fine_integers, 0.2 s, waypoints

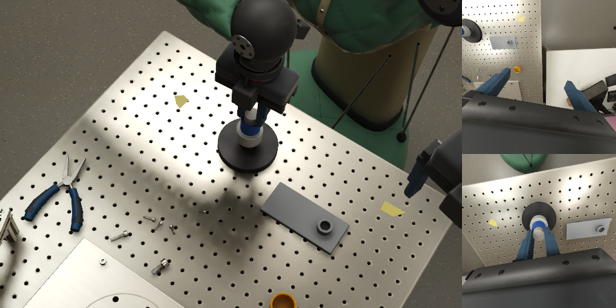R 506 209 983, -1 0 -100, -34 94 0, 21. L 525 552 1194, 0 0 -100, 0 100 0, 110. Camera 953 623 1929, -35 -35 -87, -76 64 5
50609,20934,98274,5408,-30826,7,2118,52515,55180,119399,-1,-31397,24,11000

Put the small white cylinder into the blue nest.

50648,20958,98230,5412,-30821,5,4318,52536,55193,119390,-1,-31388,27,11000
